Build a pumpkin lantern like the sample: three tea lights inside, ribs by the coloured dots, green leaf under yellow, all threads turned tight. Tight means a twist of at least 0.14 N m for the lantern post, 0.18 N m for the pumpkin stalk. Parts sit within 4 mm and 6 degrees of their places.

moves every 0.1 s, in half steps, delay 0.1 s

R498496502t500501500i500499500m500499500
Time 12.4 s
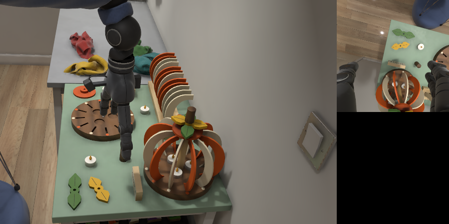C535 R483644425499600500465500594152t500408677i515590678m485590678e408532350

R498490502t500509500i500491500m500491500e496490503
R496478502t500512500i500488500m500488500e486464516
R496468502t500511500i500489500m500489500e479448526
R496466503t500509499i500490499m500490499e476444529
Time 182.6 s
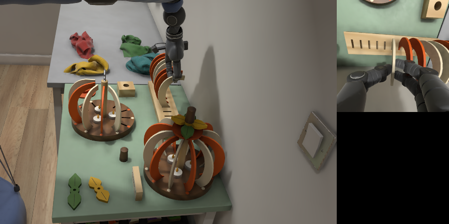C535 R527668545515598516480487597000t500489675i515512677m485511677e466553439

R498496504
R496492503
R496482503
R496470502
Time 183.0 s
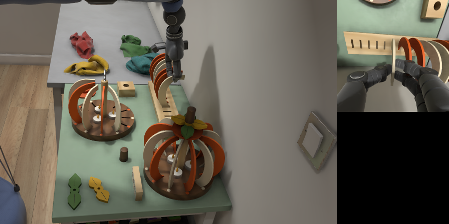C535 R527668545515598516480487597000t500489675i515512677m485511677e466552439

R492458499498502500500e496478503
R484450496498506500500e493472495
R464452496498516500500e493476491
R440462493498526500500e494482485
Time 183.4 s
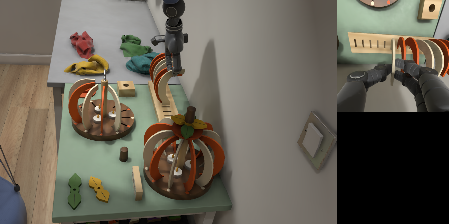C535 R525660545515598515482488598000t500489675i515512677m485511677e465547438

R413476490498536500500e494486483
R395486487498544502500e496492485
R383494488496550502500e492468503
R376496489496552502500e488446519
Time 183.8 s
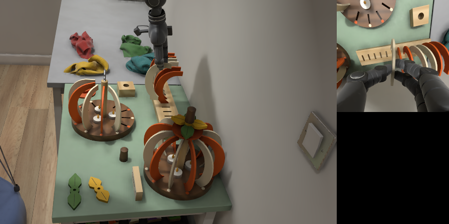C535 R509655542519598510507489599000t500489675i515511677m485511677e463543434

R376496491496552502500e484434532
R374496489496552503500e481428542
R377496487495552505500e482436546
R379496487497552506500e489462539
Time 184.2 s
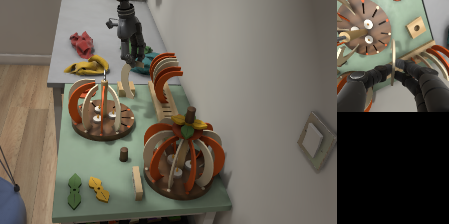C535 R486654540521598501539490591000t500489675i515511677m485511677e459529440

R385504488497550506500e491468543
R395514489498546504500e488466551
R416524492498536504500e497488542
R440530495498526504500e509518525
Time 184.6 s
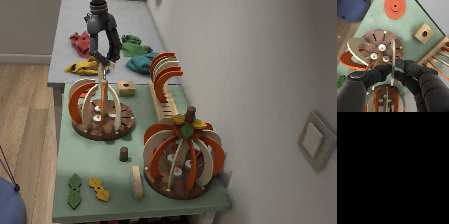C535 R461654537518598493570492571000t500489675i515511677m485511677e456519449

R468532498498514504500e512526514
R486528500500506502500e509522509
R494514501e506514503
hold
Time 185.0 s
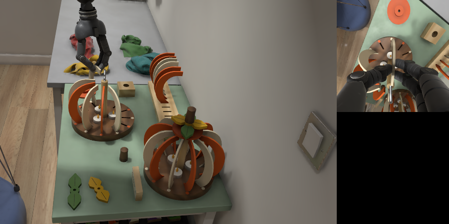C535 R451662535515598489581494559000t500489675i515511677m485511677e458523454

hold
hold
hold
R498498504
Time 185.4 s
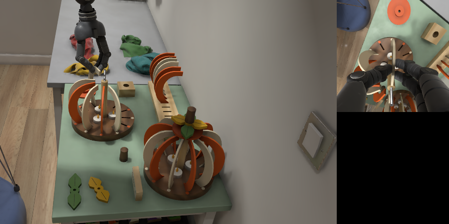C535 R450662535515598489581494558000t500489675i515511677m485511677e458523454

R498500504
hold
R498504502
R498506502
R498508502
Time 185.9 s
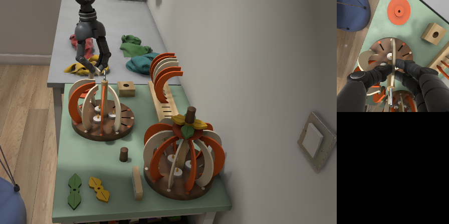C535 R451662536515598489581494558000t500489675i515511677m485511677e458524454

R498506502
hold
hold
R498498502
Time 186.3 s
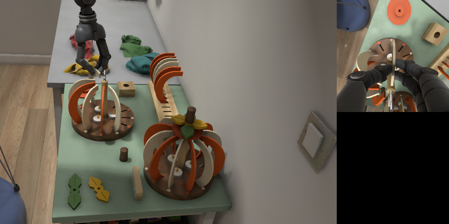C535 R451665536515598489581494558000t500489675i515511677m485511677e459525455

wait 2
R498504502
R498510502
R498514502
R498514500
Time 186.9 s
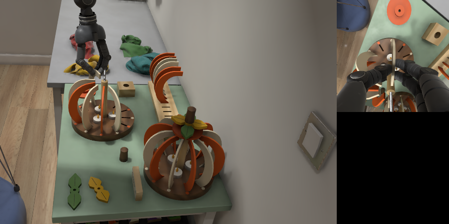C535 R451665536515598489581494558000t500489675i515511677m485511677e459526455

hold
hold
hold
Rt500517492i500485494m500485494
Rt500506497i500495498m500495498
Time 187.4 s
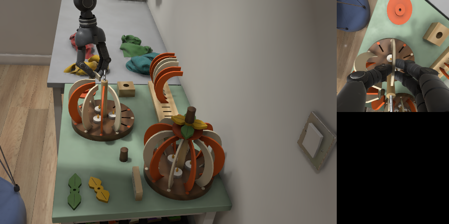C535 R451668536515598489581494558000t500489675i515511677m485511677e460528456

Rt500499500i500501500m500501500
Rt500498500i500502500m500502500
Rt500497500i500503500m500503500
Ri500503500
Rm500502500
Rt500498500i500501500
Rt500498500i500501500m500502500
R498496502t500497500
